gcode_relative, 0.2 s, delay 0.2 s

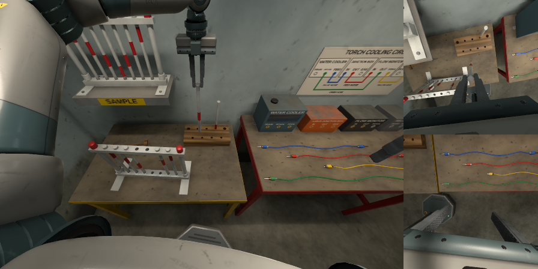R 411 -537 481, 0 0 -100, 0 -100 0, 128. L 645 104 538, 1 0 -100, 10 -99 0, 21. Base. Camera 132 9 826, 64 10 -76, 15 -99 0

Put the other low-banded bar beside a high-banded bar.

T2 G91 G1 X-28.9 Y30.6 Z23.4 A0.0 B0.0 C0.0 S0.0
